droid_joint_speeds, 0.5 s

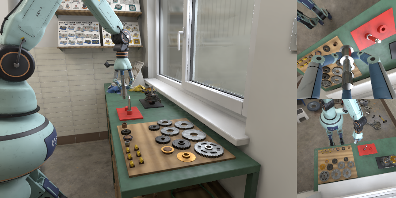R joints -31 20 109 -6 44 6, 384 239 211, 0 0 -100, 87 49 0, 26, tips 0 -21 146, 19 12 146, -17 10 145. Torso joints 280. Base. Camera 257 -753 403, 25 93 -26, 97 -26 -2

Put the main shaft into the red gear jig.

[-0.36, 0.50, -0.87, -0.02, 0.41, 0.34, 0.92, 0.000, 0.000, 0.000, 0.000, 0.000, 0.000, 0.000, 0.000, 0.000, 0.000, 0.000, 0.000, 0.000]
